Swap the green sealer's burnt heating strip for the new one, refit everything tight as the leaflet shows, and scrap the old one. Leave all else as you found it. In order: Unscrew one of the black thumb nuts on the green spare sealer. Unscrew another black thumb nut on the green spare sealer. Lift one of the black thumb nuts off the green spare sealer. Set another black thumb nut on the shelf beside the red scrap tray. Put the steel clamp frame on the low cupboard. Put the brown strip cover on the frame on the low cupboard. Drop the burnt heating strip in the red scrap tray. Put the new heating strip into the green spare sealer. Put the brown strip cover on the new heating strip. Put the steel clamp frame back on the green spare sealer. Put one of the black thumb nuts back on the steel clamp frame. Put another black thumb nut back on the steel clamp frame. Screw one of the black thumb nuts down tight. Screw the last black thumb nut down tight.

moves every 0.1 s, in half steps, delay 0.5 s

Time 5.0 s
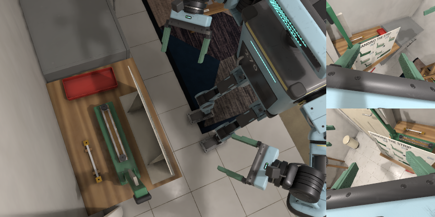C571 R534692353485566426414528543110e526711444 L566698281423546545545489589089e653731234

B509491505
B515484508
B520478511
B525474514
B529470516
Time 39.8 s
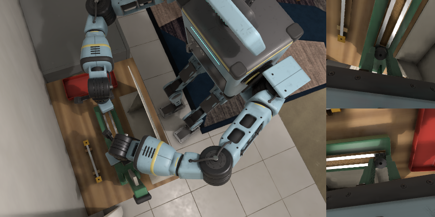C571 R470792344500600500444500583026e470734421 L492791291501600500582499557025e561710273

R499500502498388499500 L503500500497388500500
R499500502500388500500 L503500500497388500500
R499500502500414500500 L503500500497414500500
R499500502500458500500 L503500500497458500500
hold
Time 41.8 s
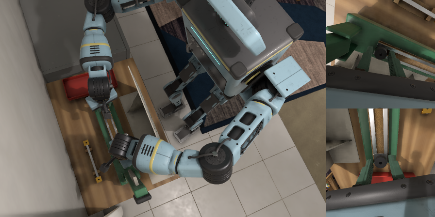C571 R470791344500600500410500457036e469729421 L492791291501600500456500590035e560706275

R499500502501612498500 L500502500502612497500e500506500
R500500500501610498500 L500502500502610497500
R500500500502612501500 L500500500501612498500
R500500500502612501500e501506498 L500500500501612498500
R501500498501612498500 L500500500501612498500
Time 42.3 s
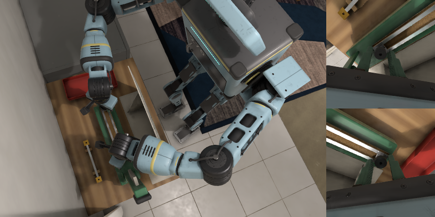C571 R470791344500600500418500557036e469732421 L492791291500600500556500583035e561709273

R500500500501612498500 L500500500501612498500
R500500500500612500500 L500500500501612498500
R500500500500604500500 L500500500501604498500e500500500
R500502500501566498500 L500500500501566498500
hold
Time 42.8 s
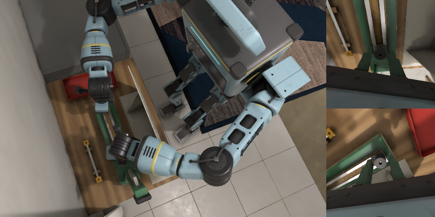C571 R470791344500600500507500600036e470735421 L492791291500600500600500494035e562711273

hold
R500500500500500500464 L500500500500500500464
hold
hold
hold
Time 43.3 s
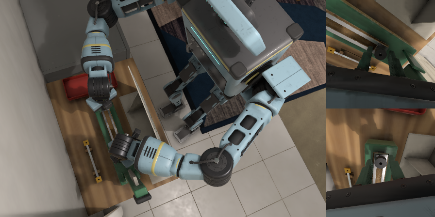C571 R470792344500600500578500563036e471738421 L492791291500600500564500423035e562712272

R500498500500492500500 L500500500500492500500
R500498500499452502500 L500500500499454502500
R500498500499412502500 L500500500499412502500
R500498500499392502500 L500500500499392502500
R500500500499388502500 L500500500499388502500e495490504
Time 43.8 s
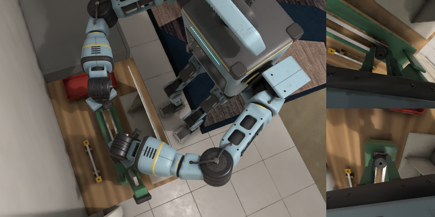C571 R470792344500600500578500563026e471738421 L492791291500600500564500423025e562712272

R500500500499388502500 L500500500499388502500
R500500500497390500500 L500500500496388502500
R500500500497388500500 L500500500496388502500
R500500500497388500500 L500500500498388503500
R500500500498388499500 L500500500498388503500e498488503
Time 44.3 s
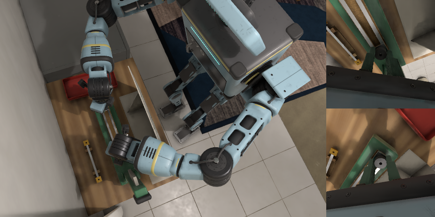C571 R470792344500600500524499597025e470736421 L492791291501600500597500477025e562712272

R502500501498388499500 L500500500498388503500
R502500501498388499500 L501500498498390503500
R502500501498388499500 L501500498498388503500
R500500503498388499500 L501500498496388502500e497484505
R499500502498388499500 L501500498496388502500
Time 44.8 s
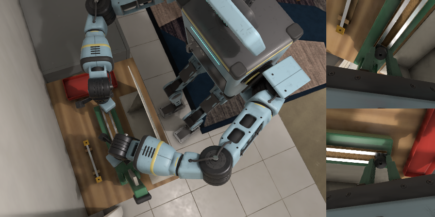C571 R470791344500600501428499569025e469733421 L492791291501600500568499573025e561710273

R499500502500388500500 L503500500496388502500
R499500502500396500511 L503500500497396500511
R499500502500434500500 L503500500498434499500
L500500500498476499500
hold
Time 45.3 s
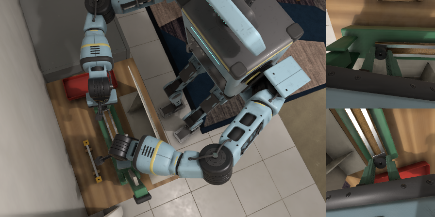C571 R470791344500600500404500473025e469731421 L492791291500600501472499596025e561707274

R500500500500508500500e497492500 L500500500498508499500
R500500500500546500500 L500500500500546500500e500498500
R500500500500588500500 L500500500501588498500
R500498500500608500500 L500498500501608498500
R502502501501612498500 L502502501501612498500
